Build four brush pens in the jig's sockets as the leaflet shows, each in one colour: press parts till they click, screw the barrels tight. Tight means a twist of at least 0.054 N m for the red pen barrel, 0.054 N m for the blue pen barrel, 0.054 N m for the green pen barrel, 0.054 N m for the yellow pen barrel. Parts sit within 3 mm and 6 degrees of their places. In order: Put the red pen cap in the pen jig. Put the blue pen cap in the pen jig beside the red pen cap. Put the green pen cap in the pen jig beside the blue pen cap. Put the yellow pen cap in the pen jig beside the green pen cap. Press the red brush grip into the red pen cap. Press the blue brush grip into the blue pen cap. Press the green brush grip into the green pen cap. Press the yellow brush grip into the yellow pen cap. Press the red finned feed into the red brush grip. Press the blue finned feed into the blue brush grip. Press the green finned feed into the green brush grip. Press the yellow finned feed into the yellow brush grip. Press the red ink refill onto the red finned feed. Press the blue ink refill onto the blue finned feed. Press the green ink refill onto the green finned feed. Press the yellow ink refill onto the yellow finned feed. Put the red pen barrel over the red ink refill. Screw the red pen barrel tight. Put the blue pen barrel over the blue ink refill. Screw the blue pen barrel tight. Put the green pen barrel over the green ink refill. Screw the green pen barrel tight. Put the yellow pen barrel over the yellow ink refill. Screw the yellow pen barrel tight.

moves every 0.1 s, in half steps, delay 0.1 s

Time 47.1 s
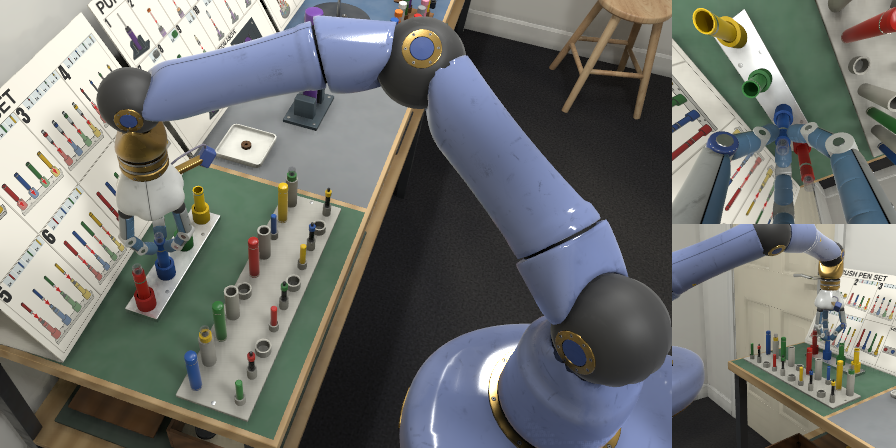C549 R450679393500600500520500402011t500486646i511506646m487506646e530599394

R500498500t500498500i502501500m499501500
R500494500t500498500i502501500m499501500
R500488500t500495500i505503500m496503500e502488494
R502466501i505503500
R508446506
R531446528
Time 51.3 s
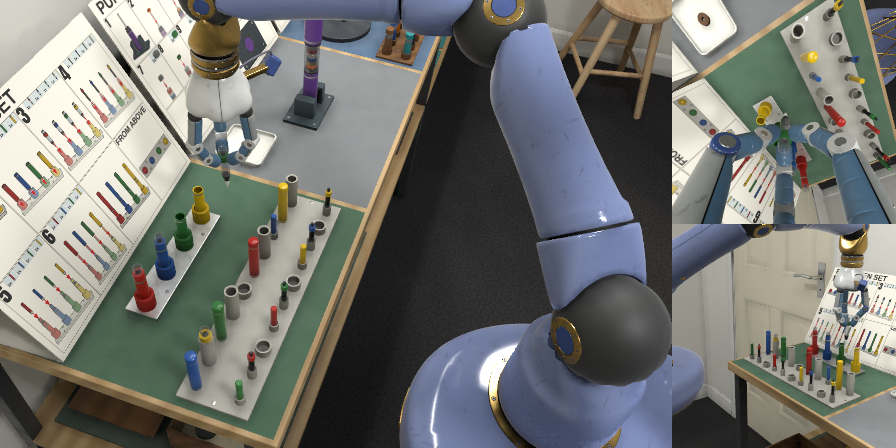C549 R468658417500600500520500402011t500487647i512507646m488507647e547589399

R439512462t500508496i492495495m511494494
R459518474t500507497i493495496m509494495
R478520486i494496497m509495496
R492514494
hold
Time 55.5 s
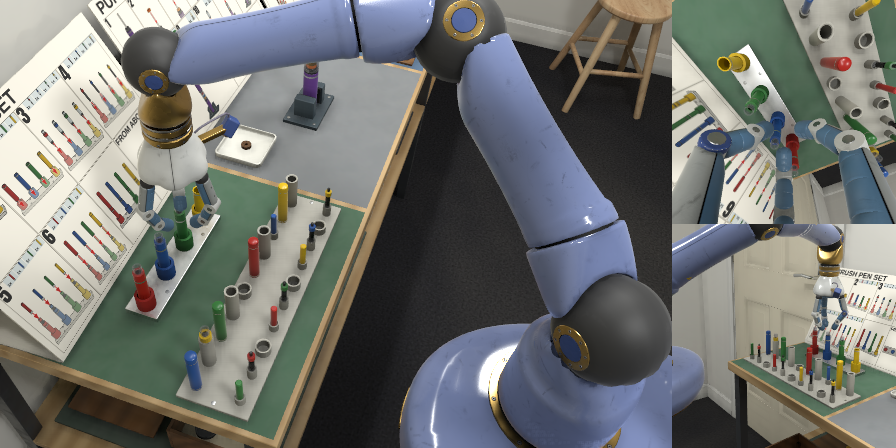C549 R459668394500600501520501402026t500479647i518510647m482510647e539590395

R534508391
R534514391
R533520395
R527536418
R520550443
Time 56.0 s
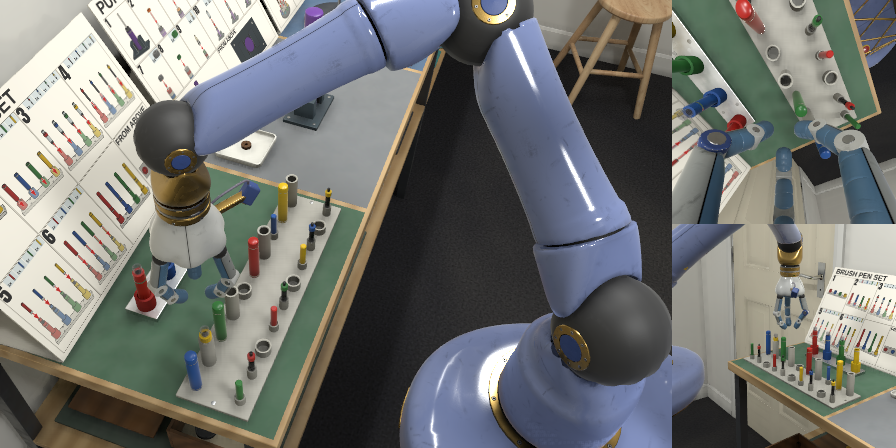C549 R467670369500600501520501402026t500479647i518510647m482510647e541580388

R510552470
R506542489
R501524498
R500510500
hold
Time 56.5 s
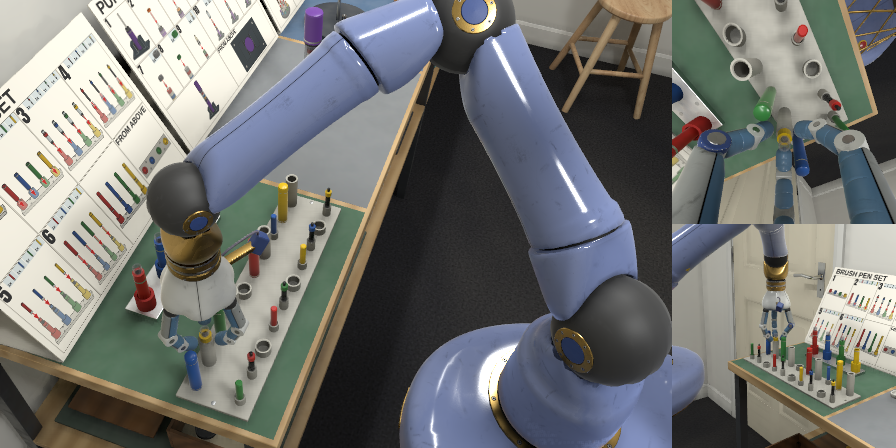C549 R470681358500600501520501402026t500479647i518510647m482510647e537583388

hold
R500500500t500503500i498499500m503498500
R500502500t500505500i496498500m505497500
Rt500505500i496498500m505497500
Rt500505500i495498500m506497500
Rt500505500i495497500m506497500
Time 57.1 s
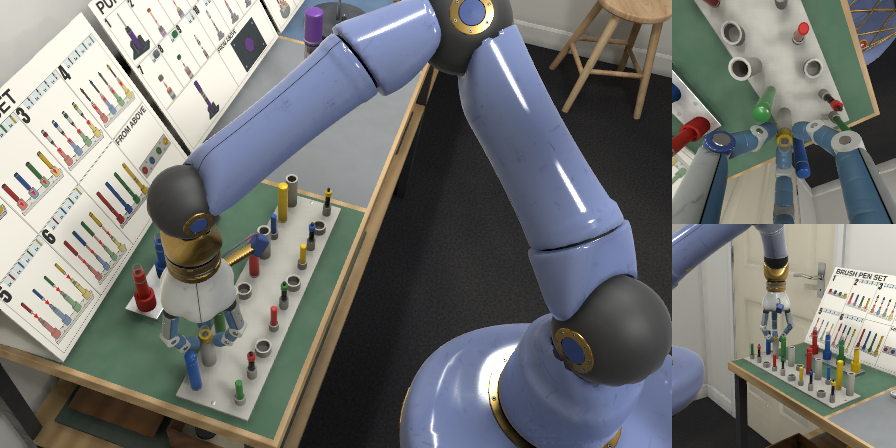C549 R470682358500600500520500402018t500483647i515509647m485508647e537583388

R500496500t500505500i495497500m503498499
R500480500t500502499i498498499m504498498
R500456500t500505497i493496496m508495495e517478490
R502428501t500506496i491495494m510494494e526466485
R500408507
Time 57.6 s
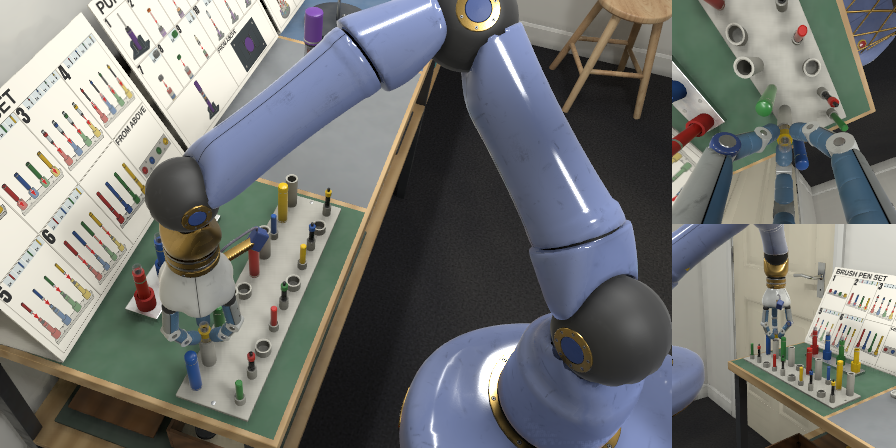C549 R470678358500600500520500402012t500486647i513507647m488507647e538581387

R494412535t500507497i491495495m510495495
R487426565t500508496i490495494m511495494
R482448591i489494494m512494494
R482466604t500508496
R482482611
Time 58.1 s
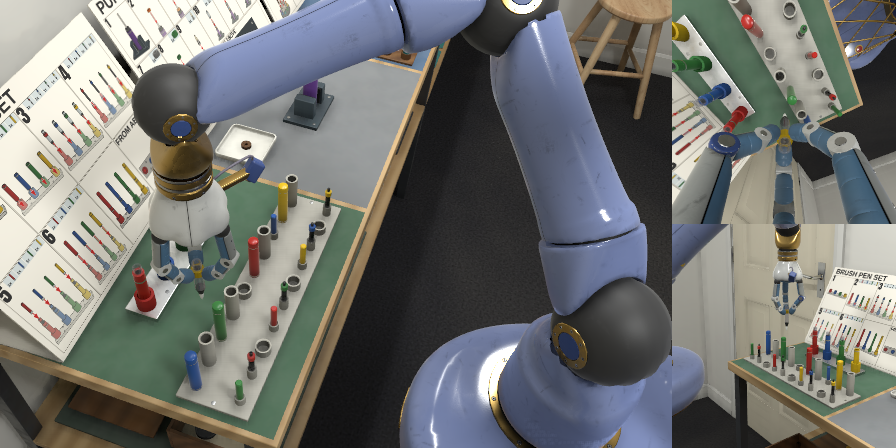C549 R468659367500600500520500402011t500487646i513507646m489506647e546577387

R482488611
R479494612
R481500613
R482508611e478536516
R481512608
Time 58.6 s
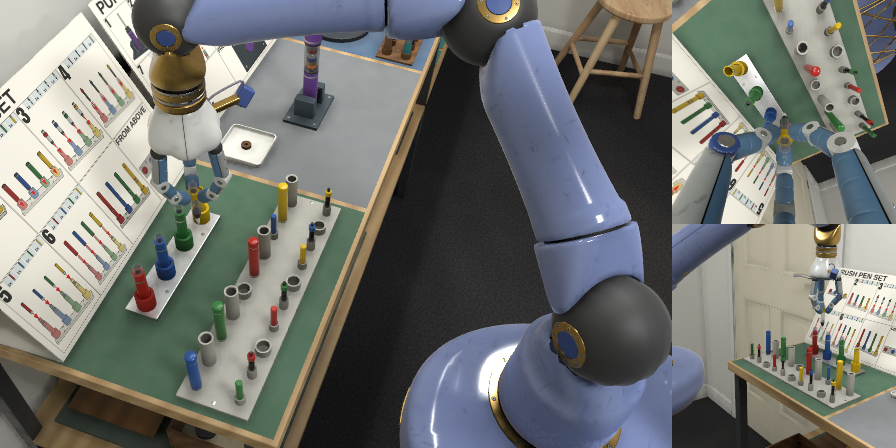C549 R463655398500600499520499402011t500487646i513507646m489507647e544586395

R483520597
R486526582i488496494m510492494
R490532553
R494530528
R496520509t500507497i490496495m509494495
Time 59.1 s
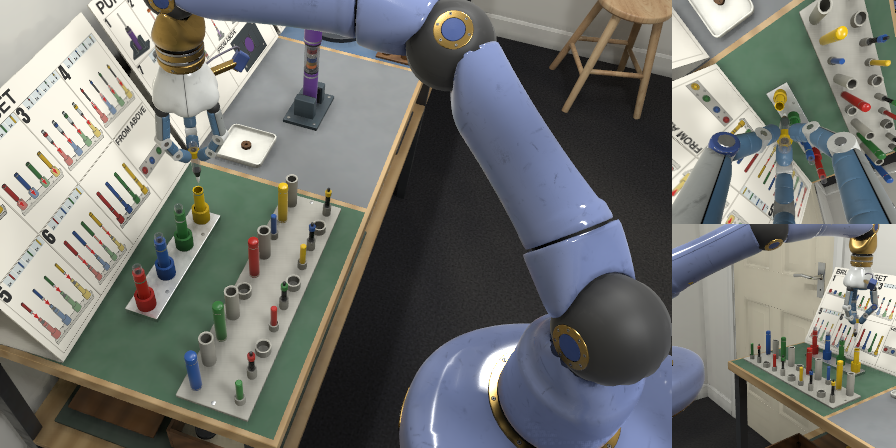C549 R460660421500600499520499402011t500487646i512507646m489506647e537596398

Rt500505498i492496496m508495496
hold
Rt500506497
hold
R498502499
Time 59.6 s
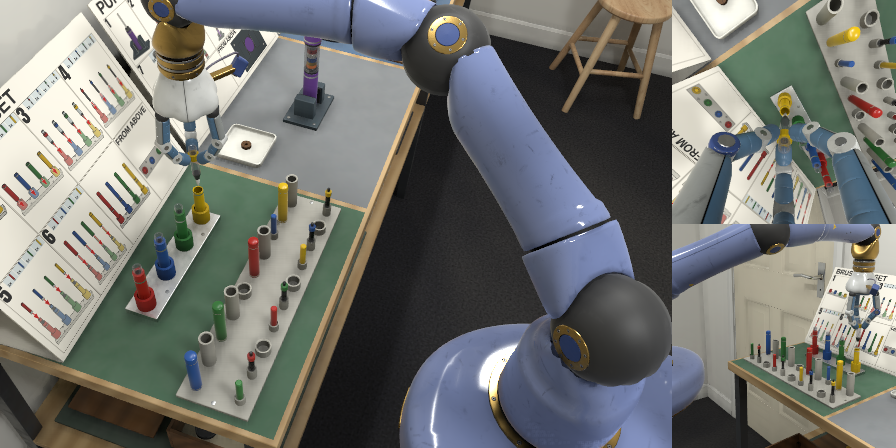C549 R459663422500600500520500402011t500487647i512507646m489506647e537598398

R497506498
R498514499
R500520500
R503528500
R503534500
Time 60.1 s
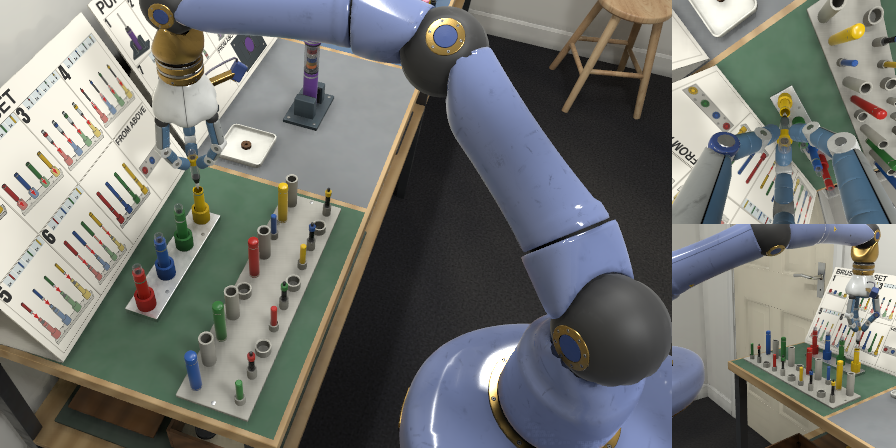C549 R459665422500600500520500402011t500487646i512507646m489506647e537599399

R503538500
R502538501
R502536501
R502534501
R500524500
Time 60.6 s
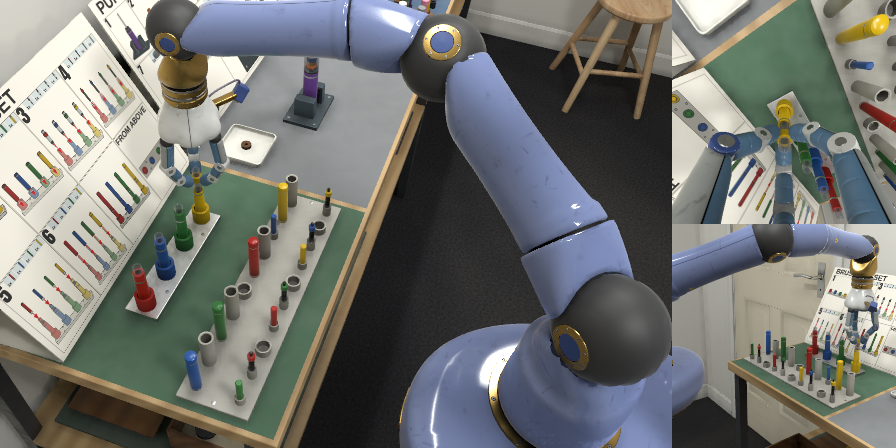C549 R459675422500600500520500402011t500487646i512507646m488506647e537602401

R500514500
R500508500
R502506501
R500508500
R501508498
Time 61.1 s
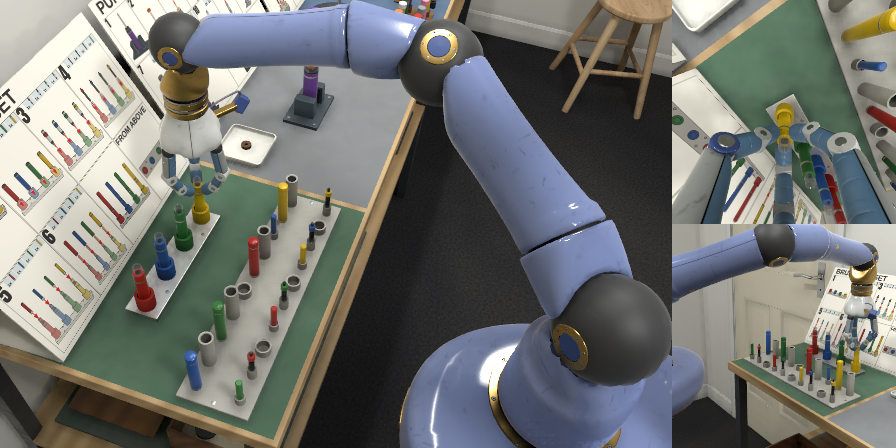C549 R459679422500600500520500402011t500487646i512507646m488506647e537604402

hold
Rt500507497i491495496m510495495
Rt500508496i490495495m511494494
Rt500509496m512494494
Rt500507497i492496496m509496495
Rt500502499i497499499m503499499
R502500501t500499500i501500500m499500500
Rt500498500i501501500m499500500
R500498500t500498500i502501500m499501500
R501496498t500498500i502501500m498501500
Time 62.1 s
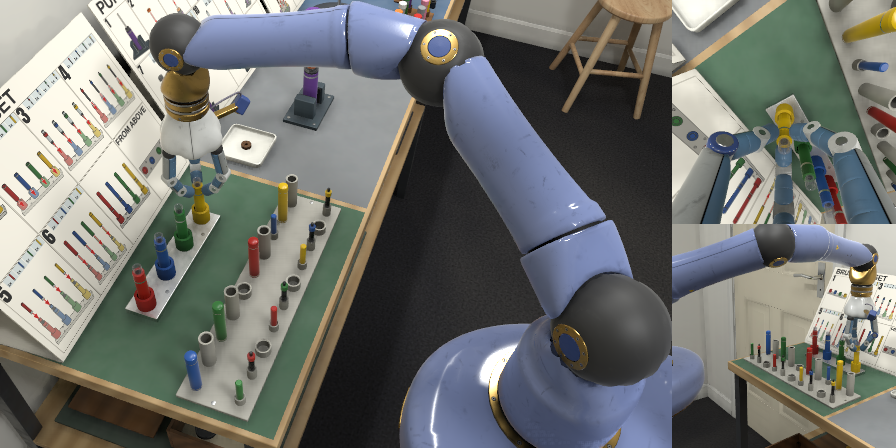C549 R459679422500600500520500402014t500485646i513508646m487507647e537604402

R501488498t500495500i505503500m494504500
R501466498i503502500
R502444491m497502499
R514448458i501501500
R529466422t500499500e538438489
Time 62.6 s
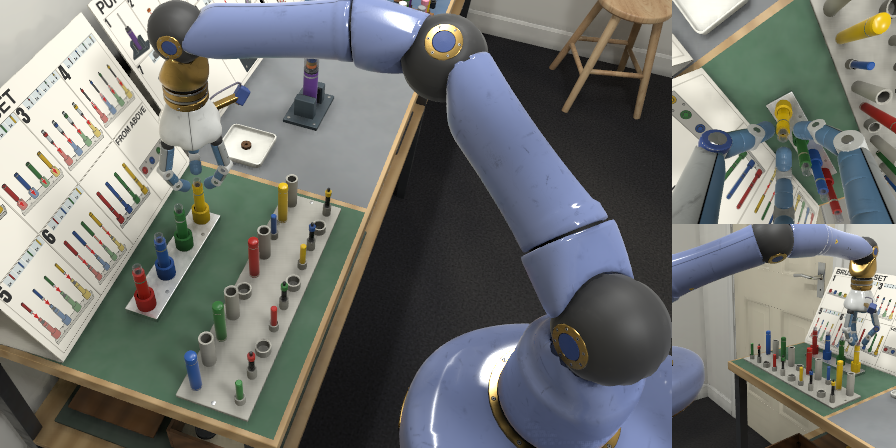C549 R459673421500600500520500402025t500480646i517510646m482510647e538601401

R539484402
R541492396t500502500i499499500m502499500
R541500396t500503499i496498499m504498499
R541504396t500502500i499499500m501500500
R539508394t500502499i498499499m502499499
